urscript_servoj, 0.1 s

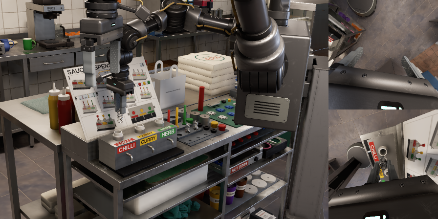R joints 102 0 -115 71 -70 19 -79, 588 -50 224, 0 0 -100, 87 -49 0, 22. L joints -6 142 9 103 -74 50 117, 387 502 522, 0 0 -100, 0 100 0, 110. Torso joints 923. Base. Camera 23 1252 746, 27 -90 -34, -95 -30 3
servoj([1.7813, 0.0045, -2.0016, 1.2450, -1.2274, 0.3355, -1.3803]) # right
rq_move(203) # right
servoj([-0.0970, 2.4752, 0.1559, 1.7975, -1.2954, 0.8663, 2.0478]) # left
rq_move(0) # left
set_torso([0.923])
set_base([0.000, 0.000, 0.0000])

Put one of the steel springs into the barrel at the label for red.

servoj([1.7800, -0.0158, -2.0069, 1.2100, -1.2258, 0.3455, -1.3922]) # right
rq_move(210) # right
servoj([-0.0980, 2.4753, 0.1561, 1.7967, -1.2952, 0.8670, 2.0476]) # left
set_base([0.000, 0.000, -0.0002])
